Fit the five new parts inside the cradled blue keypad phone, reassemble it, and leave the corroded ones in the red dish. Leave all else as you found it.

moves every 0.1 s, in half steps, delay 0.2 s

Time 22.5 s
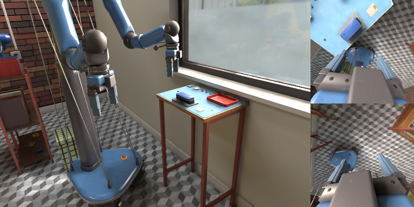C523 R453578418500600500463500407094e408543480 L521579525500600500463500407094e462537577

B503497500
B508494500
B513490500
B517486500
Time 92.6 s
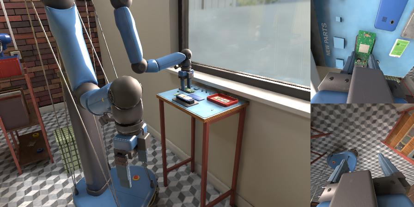C523 R484601362500600500463500407094e438566424 L547624589500600500415500447041e474571558

L497456489
L493448473
L487460446
L481480423
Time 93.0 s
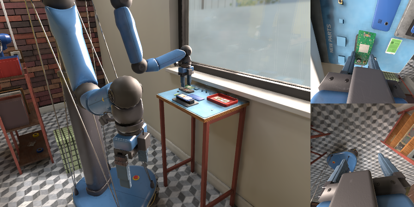C523 R484601362500600500463500407094e438566424 L546614584501600501415501447041e473571557

L478492410
L478498406
L476500403
L476502403
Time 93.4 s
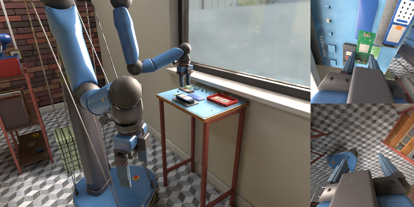C523 R484601362500600500463500407094e438566424 L541612564500600501415501447041e465572552

L479506415
L482512428
L489516451
L495516474
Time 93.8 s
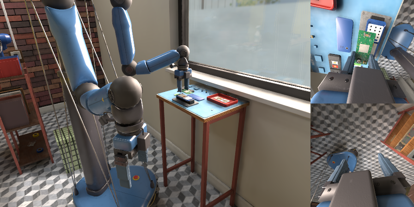C523 R484601362500600500463500407094e438566424 L537614547500600501415501447041e459573551

L496510491498498501500
hold
hold
hold
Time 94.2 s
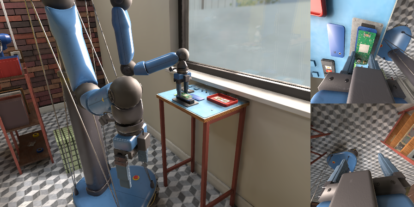C523 R484601362500600500463500407094e438566424 L536616545500600500415500447041e458573551

L500504500
L500508500
L500510500
L500510500
L500508500
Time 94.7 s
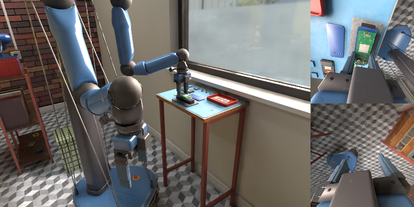C523 R484601362500600500463500407094e438566424 L536617545500600500415500447041e458573551

L500506500
hold
hold
L500502500500500500510
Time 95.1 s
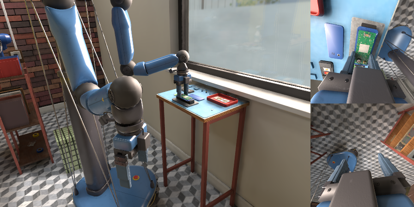C523 R483601362500600500463500407094e438566424 L536618545500600500415500447041e458573551

L500502500500500500508
hold
hold
hold
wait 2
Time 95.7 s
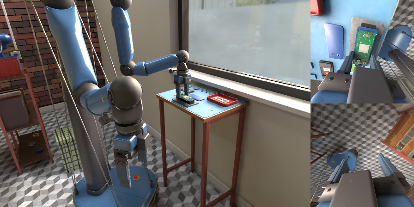C523 R483601362500600500463500407094e438566424 L536619544500600500415500447049e458573551

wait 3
L500488500
L499476502500496500475
L499478502500486500500
L499484502500472500500
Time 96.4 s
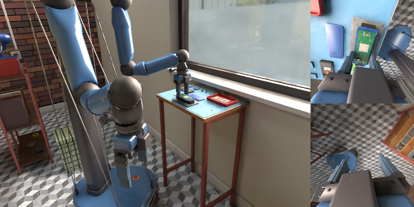C523 R484601362500600500463500407094e438566424 L536616545500600500416500446049e458573551

L501490504500452500500
L500496506500438500500
L500500508500430500500
L500500508500428500500
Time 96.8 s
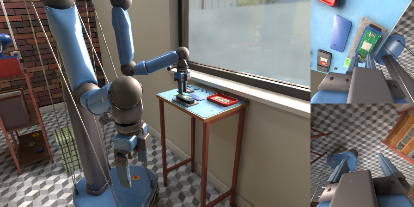C523 R484601362500600500463500407094e438566424 L536614545500600500439500421024e459573551

L502500509500428500500
L502500507500428500500
L500500506500428500500
L500500506500428500500
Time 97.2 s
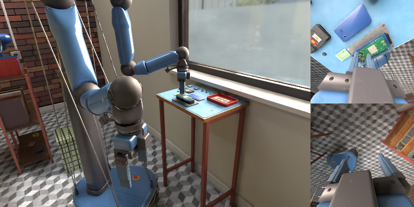C523 R484601362500600500463500407094e438566424 L537614547500600500498500400024e459573551

L500500506500432500500
L500500506500438500500
L500500506500454500500
L499502504500474500500
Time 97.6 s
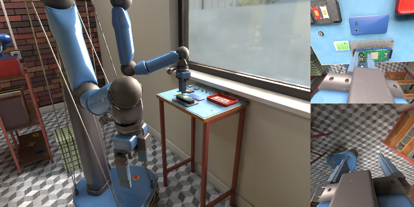C523 R484601362500600500463500407094e438566424 L537614549500600500546500411024e459573551

L500502500500488500500
hold
hold
hold
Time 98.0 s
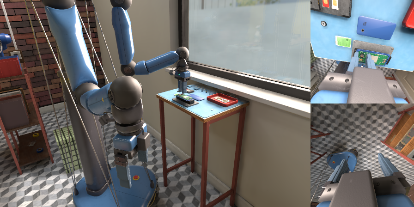C523 R484601362500600500463500407094e438566424 L537614549500600500553500415024e459573551

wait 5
L500506500
L500514500500500500496
L500514500
L500508500
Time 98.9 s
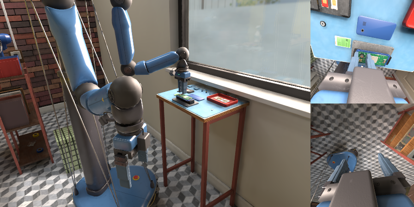C523 R484601362500600500463500407094e438566424 L537616549500600500553500415024e458573551

L500504500500500500496
L500502500500500500496
L500500500500500500496
L500500500500500500496
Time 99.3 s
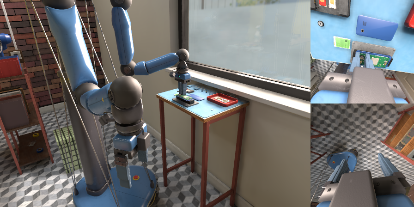C523 R484601362500600500463500407094e438566424 L537617549500600500553500415014e458573551

L500498500500500500496
hold
L499500502500500500496
hold
hold
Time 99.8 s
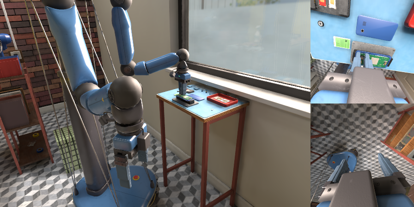C523 R484601362500600500463500407094e438566424 L537617549500600500553500415014e458573551

L500486500
L502474499
L518474495
L534478491
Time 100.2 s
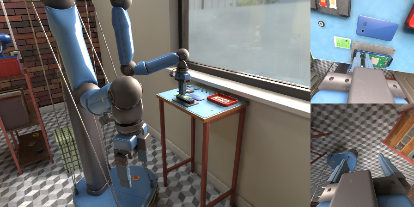C523 R484601362500600500463500407094e438566424 L537615549500600500553500415014e459573551

L556486487
L576496483
L587504480
L589508480
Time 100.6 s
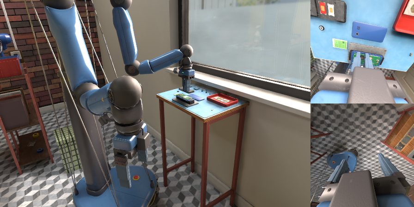C523 R483601362500600500463500407094e438566424 L547611547500600500553500415014e472572550

L590514478
L588520478501498498500
L581522480
L572520483
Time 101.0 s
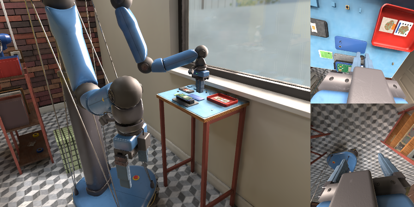C523 R484601362500600500463500407094e438566424 L567614542499600500553501415014e491567548

L551516488
L531510494
L513504498
hold
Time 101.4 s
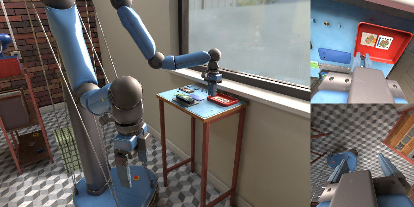C523 R484601362500600500463500407094e438566424 L581618538500600500554501416014e502562546

hold
hold
hold
L501510502
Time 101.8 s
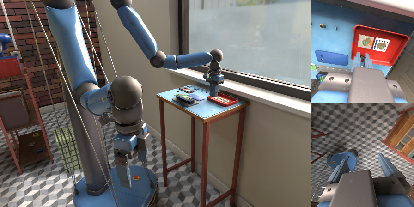C523 R483601362500600500463500407094e438566424 L581619538500600500554500416014e502561546

L501520502
L500522500
L500522500
L500516500
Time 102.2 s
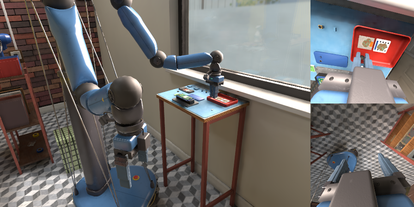C523 R484601362500600500463500407094e438566424 L582622538500600500554500416014e502561546

L499510502
hold
hold
L498500499500500500510
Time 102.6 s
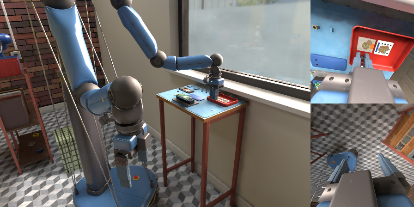C523 R484601362500600500463500407094e438566424 L582625539500600500554500416014e502561546

hold
hold
L500500500
hold
hold
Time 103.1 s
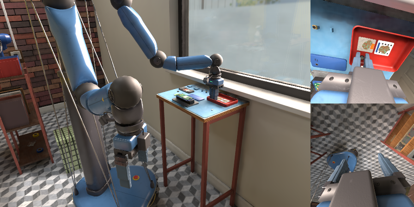C523 R484601362500600500463500407094e438566424 L582625538500600500554500416024e502561546

L500500500
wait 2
L500486500
L500472500500500500493
L500454500
L496444501
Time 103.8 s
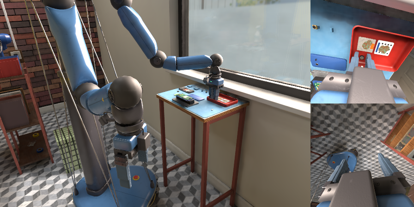C523 R484601362500600500463500407094e438566424 L582622538500600500554500416024e502561546

L480454505
L460474507
L436488512
L418496516
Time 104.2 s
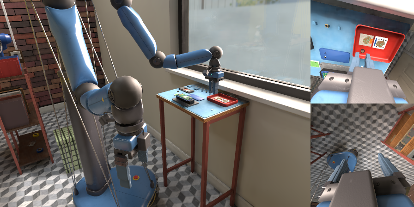C523 R484601362500600500463500407094e438566424 L579613539500600500554500416017e498563547

L408500517
L403502517
L403502517
L406502516499502502500
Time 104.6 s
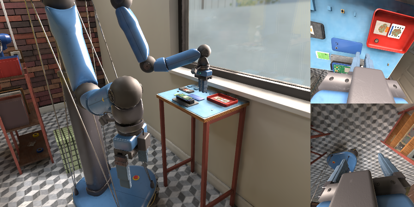C523 R484601362500600500463500407094e438566424 L560612542501600500554500416017e479570549

L412504516
L421508514
L443510510
L465508506
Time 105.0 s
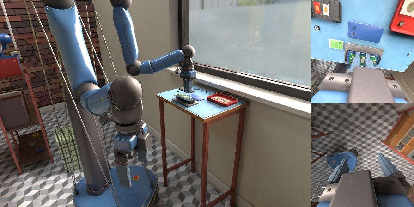C523 R484601362500600500463500407094e438566424 L540613546500600500553500415017e460573551

L484504504
hold
hold
hold
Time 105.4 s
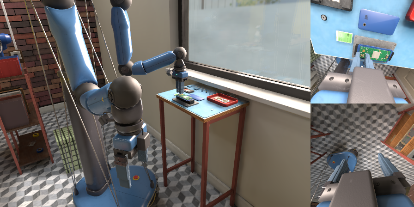C523 R483601362500600500463500407094e438566424 L533614547500600500553500415017e455573551

hold
hold
hold
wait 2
L500508500
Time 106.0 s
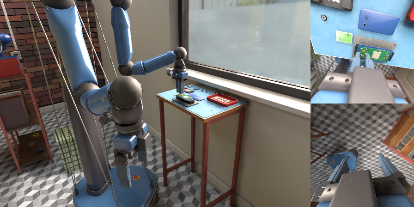C523 R484601362500600500463500407094e438566424 L533614547500600500553500415017e455573551

L499514498500500500496
L498514499
L500510500
hold
L500500500500500500496
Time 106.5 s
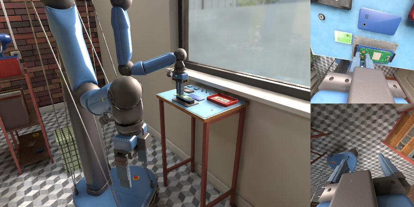C523 R484601362500600500463500407094e438566424 L533617547500600500553500415014e455573551

hold
L500500500500500500497
hold
hold
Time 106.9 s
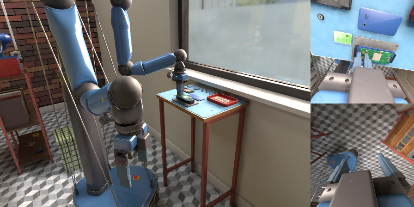C523 R484601362500600500463500407094e438566424 L533617547500600500553500415007e455573551

L500486500
L504474499500500500497
L523472494
L543476488
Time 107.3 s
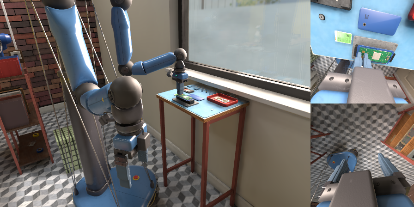C523 R484601362500600500463500407094e438566424 L534614547500600500553500415007e456573551

L568486482
L588496476
L600504473
L602508473
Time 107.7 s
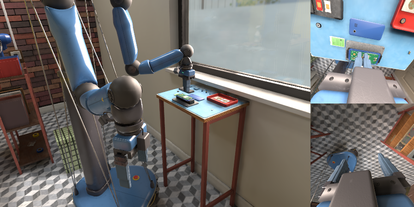C523 R483601362500600500463500407094e438566424 L551611542499600500553500415007e471572550

L602514473499498498500
L600520473
L595524474
L586522477
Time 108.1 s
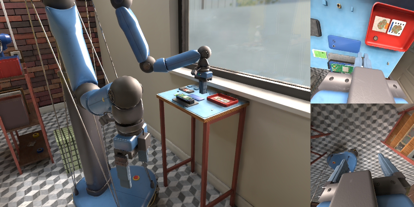C523 R484601362500600500463500407094e438566424 L573615536500600500554500416007e492566547

L563516483
L538510490
L518504497
L504500499
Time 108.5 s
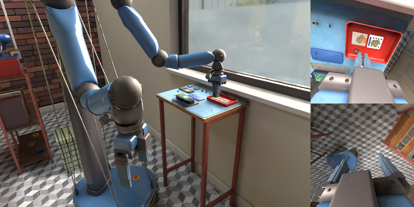C523 R484601362500600500463500407094e438566424 L586619533500600500554500416007e506559544

L500500500500498500500
hold
hold
L497502497
